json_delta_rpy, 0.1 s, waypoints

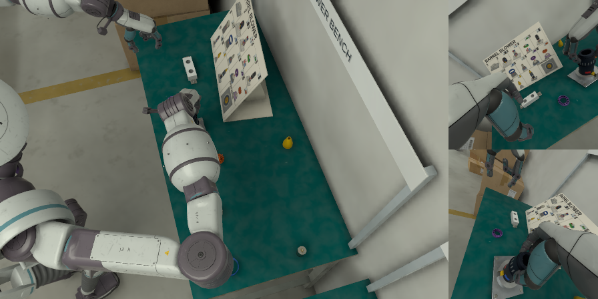R 693 -84 126, 1 -1 -100, 80 60 0, 42, tips 22 24 153, 30 86 154, 5 86 154. L 732 216 195, -1 0 -100, -89 46 1, 38, tips 21 -18 153, 21 -98 155, 9 -54 93. Base. Camera 330 -762 1340, 28 36 -89, 78 -63 -2

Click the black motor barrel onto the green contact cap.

{"right": {"position": {"x": -0.1, "y": -0.1, "z": -4.9}, "rotation": {"roll": -0.2, "pitch": 0.2, "yaw": 0.1}, "grip": 0.23, "thumb": {"thumb_x": 2.8, "thumb_y": 36.2, "thumb_z": -10.2}, "index": {"index_x": -0.8, "index_y": -23.3, "index_z": -6.8}, "middle": {"middle_x": 0.9, "middle_y": -11.5, "middle_z": -3.5}}, "left": {"position": {"x": -0.4, "y": -0.1, "z": 0.1}, "rotation": {"roll": 0.2, "pitch": 0.0, "yaw": 0.1}, "thumb": {"thumb_x": 0.3, "thumb_y": 0.7, "thumb_z": 0.0}, "index": {"index_x": 0.0, "index_y": -0.2, "index_z": 0.0}, "middle": {"middle_x": 0.0, "middle_y": 0.0, "middle_z": 0.1}}, "base": {"forward": -0.3, "left": -0.3, "turn_left": 0.0}}
